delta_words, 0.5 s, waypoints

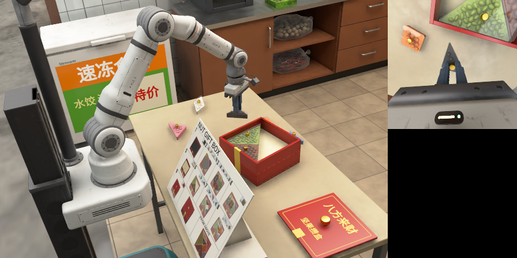R 101 834 1405, 0 100 1, -59 1 -81, 12. Base. Camera 983, -5 55 84, 100 9 0

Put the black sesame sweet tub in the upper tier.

R right 26 up 22 near 41 ccw 47 tipright 1 close 12 B500500500
